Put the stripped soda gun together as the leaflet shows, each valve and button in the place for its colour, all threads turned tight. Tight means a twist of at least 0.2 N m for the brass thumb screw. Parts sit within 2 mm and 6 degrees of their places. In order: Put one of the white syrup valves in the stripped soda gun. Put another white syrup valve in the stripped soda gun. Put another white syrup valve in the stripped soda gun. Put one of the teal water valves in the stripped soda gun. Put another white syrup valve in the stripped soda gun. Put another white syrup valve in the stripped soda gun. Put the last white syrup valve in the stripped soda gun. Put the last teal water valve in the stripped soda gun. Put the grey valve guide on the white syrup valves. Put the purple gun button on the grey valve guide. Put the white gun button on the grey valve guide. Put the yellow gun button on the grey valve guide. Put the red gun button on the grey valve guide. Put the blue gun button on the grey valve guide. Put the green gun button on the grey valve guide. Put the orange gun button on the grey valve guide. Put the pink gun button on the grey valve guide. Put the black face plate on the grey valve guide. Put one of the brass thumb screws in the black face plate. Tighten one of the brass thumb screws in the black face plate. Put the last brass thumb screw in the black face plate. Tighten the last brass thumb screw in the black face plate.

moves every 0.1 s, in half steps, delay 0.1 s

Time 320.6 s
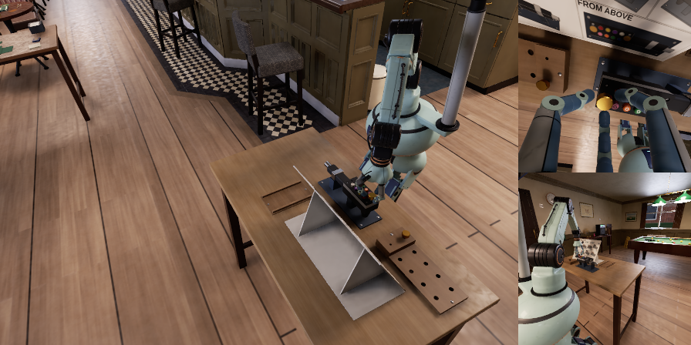C543 R581719450500600500471500596034t500475647i522513647m478512646e607612520

R500500500500390500500
R500500500500388500500
R500500500500388500500
R500500500501390502500
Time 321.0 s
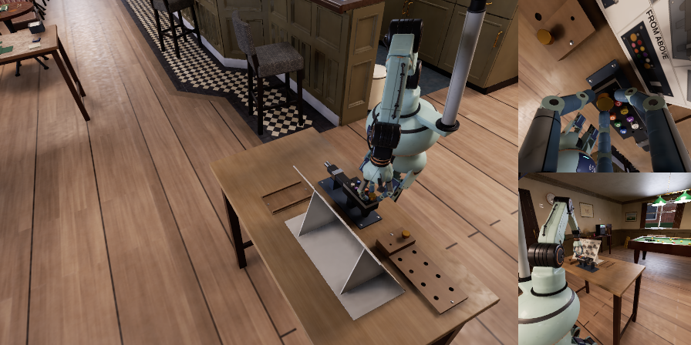C543 R581719450500600500411500545034t500475646i522513647m478512646e607612520

R500500500501388502500
R500500500500390500500
R500500500500388500500
R500500500501388502500
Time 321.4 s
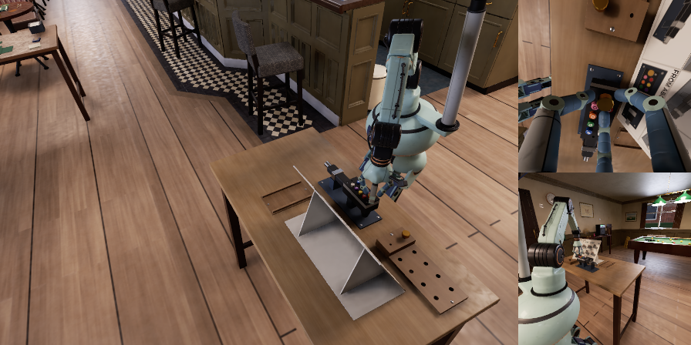C543 R581719450500600499407500464034t500475646i522513647m478512646e607611521

R500500500501390502500
R500500500502388499500
R500500500502390499500
R499500498501390502500
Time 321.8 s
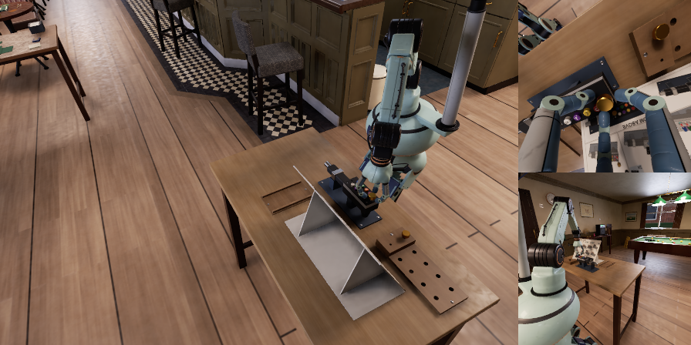C543 R581719450500600500463500407034t500475646i522513647m478512646e607612520

R500500500501386502500
R500500500500390500500
R500500500500388500500
R500500500501390502500
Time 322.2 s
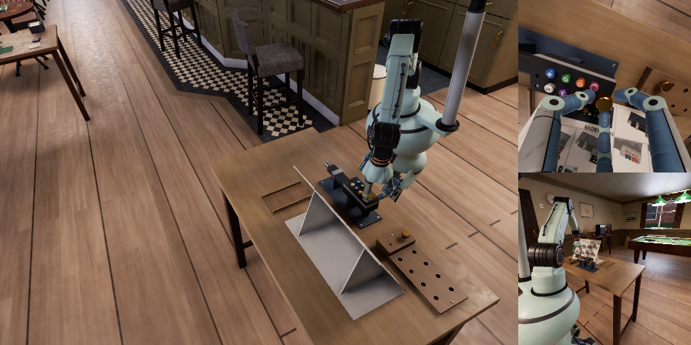C543 R581719450500600500545500411034t500475646i522513647m478512646e607612520

R500500500501390502500
R500500500500388500500
R500500500500390500500
R500500500501390502500
